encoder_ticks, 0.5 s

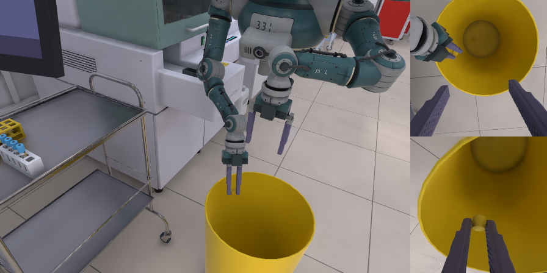R joints 25 2 -70 60 11 -47 32, 323 31 582, 36 23 -90, -56 83 -1, 19. L joints 72 30 -78 98 75 -95 67, 342 103 822, 0 0 -100, 0 100 0, 80. Torso joints 485. Camera 937 233 1250, -72 -38 -58, -49 87 5
2328,2074,1253,2730,2177,1517,2413,19,2862,2384,1157,3167,2896,972,2805,80,485

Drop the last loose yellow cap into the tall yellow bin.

2320,1989,1238,2593,2143,1587,2420,46,2862,2385,1157,3167,2896,972,2805,80,485
